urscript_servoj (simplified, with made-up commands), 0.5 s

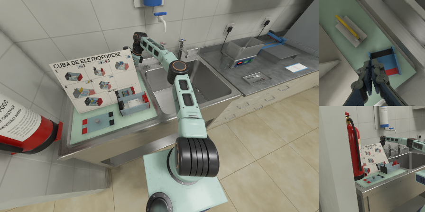R joints 16 86 94 43 107 -80 -47, 742 167 40, 12 38 -92, 96 -28 0, 2. Torso joints 354. Base. Camera -9 118 581, 57 -14 -81, -24 -97 0
servoj([0.2808, 1.4956, 1.6456, 0.7478, 1.8650, -1.3925, -0.8271])
rq_move(251)
set_torso([0.354])
set_base([0.000, 0.000, 0.0000])

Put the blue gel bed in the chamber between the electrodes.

servoj([0.3641, 1.4628, 1.6301, 0.8820, 1.8475, -1.3446, -0.6150])
rq_move(255)
